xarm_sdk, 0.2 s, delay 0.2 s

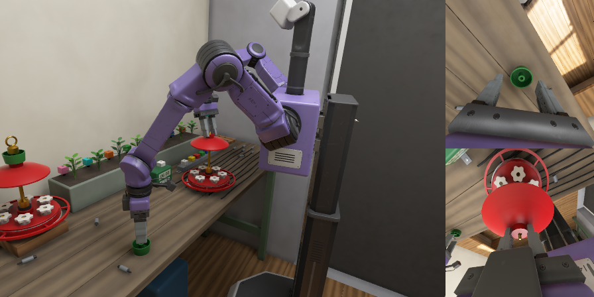R 366 -10 1039, -29 18 -94, -49 -87 -1, 31. L 403 457 866, 0 0 -100, -51 86 0, 68. Base. Camera -5 1071 1381, 26 -91 -33, -95 -30 5
right.set_servo_cartesian([366.3, -9.6, 1039.0, -179.4, 19.9, -29.2])
right.set_gripper_position(284)
left.set_servo_cartesian([403.3, 456.6, 866.1, -179.8, -0.2, -149.2])
left.set_gripper_position(615)
base.move(0.0, 0.0, 0.0)

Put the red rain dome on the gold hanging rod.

right.set_servo_cartesian([366.9, -9.4, 1012.0, -179.9, 19.9, -29.4])
right.set_gripper_position(196)
left.set_servo_cartesian([403.2, 461.5, 825.4, -179.8, -0.2, -149.2])
